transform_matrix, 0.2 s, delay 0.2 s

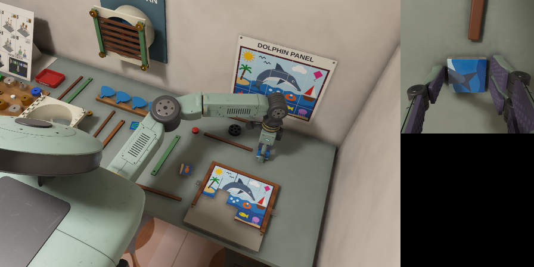R 749 -353 20, 0 0 -100, 100 10 0, 54. Base. Camera -91 -403 1040, 61 23 -76, 39 -92 4
matrix: -0.096 0.995 -0.003 0.749 0.995 0.096 0.001 -0.353 0.002 -0.003 -1.000 0.020; gripper: 0.054
base: 0.000 0.000 0.000

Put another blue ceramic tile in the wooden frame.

gripper: 0.039
